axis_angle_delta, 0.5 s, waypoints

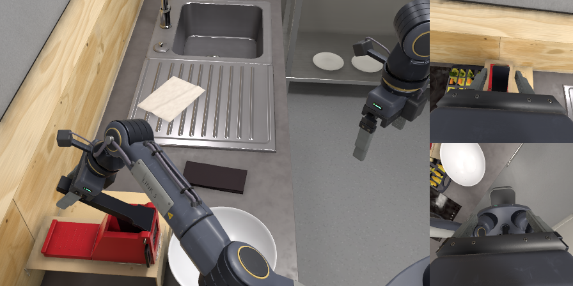R 309 6 1388, 0 0 -100, 0 -100 0, 110. L 710 456 1220, 47 47 -75, 70 -71 0, 62. Camera 74 616 1970, 52 -46 -72, -66 -75 1

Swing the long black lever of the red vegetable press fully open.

right position: 0.0 0.0 0.0; rotation: 0.83 -0.56 0.03 0.1
left position: 0.0 0.1 -0.2; rotation: 0.94 -0.31 -0.11 0.1
